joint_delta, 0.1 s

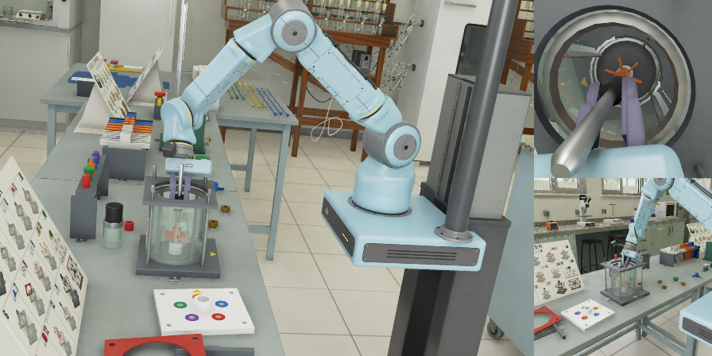R joints -15 46 -20 101 44 62 31, 593 106 933, 3 50 -87, 100 -6 0, 19. Torso joints 565. Base. Camera 664 1474 1421, -19 -94 -29, -98 16 12

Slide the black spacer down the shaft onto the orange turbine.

R502504502502505495496490 B500500500
